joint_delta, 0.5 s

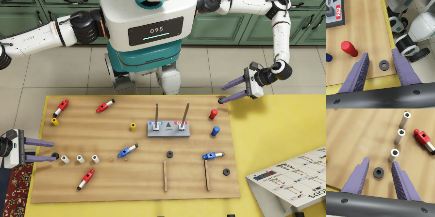R joints 91 88 -106 71 -48 86 -109, 365 -497 76, 5 62 -79, 100 -8 0, 49. L joints 48 77 -55 108 -61 82 -85, 339 262 88, -21 -59 -78, -94 34 0, 51. Torso joints 294. Base. Camera 766 -221 1103, -39 18 -90, 32 95 5

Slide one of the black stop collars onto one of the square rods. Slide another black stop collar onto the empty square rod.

R462483482482524461463494 L459493479484469458462492 B500500500
